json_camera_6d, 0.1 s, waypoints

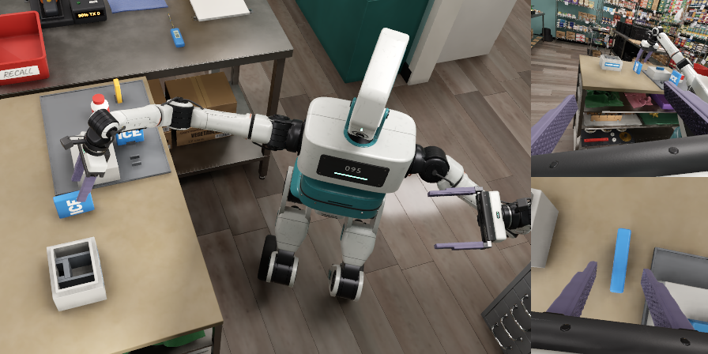R -536 31 1629, -45 66 61, -38 -75 54, 66. L 447 111 1480, -100 5 1, -4 -96 28, 128. Base. Camera 1471, 10 -61 -79
{"right": {"position": [-0.536, 0.031, 1.629], "rotation": [-0.810, -0.008, -0.586, -0.379, -0.755, 0.536], "gripper": 0.066}, "left": {"position": [0.447, 0.111, 1.480], "rotation": [-0.021, -0.281, -0.959, -0.043, -0.959, 0.282], "gripper": 0.128}, "base": [0.000, 0.000, 0.000]}

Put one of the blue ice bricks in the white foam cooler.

{"right": {"position": [-0.544, 0.044, 1.643], "rotation": [-0.811, -0.009, -0.585, -0.378, -0.755, 0.536], "gripper": 0.066}, "left": {"position": [0.448, 0.111, 1.480], "rotation": [-0.021, -0.281, -0.959, -0.043, -0.958, 0.282], "gripper": 0.128}, "base": [0.000, 0.000, 0.000]}
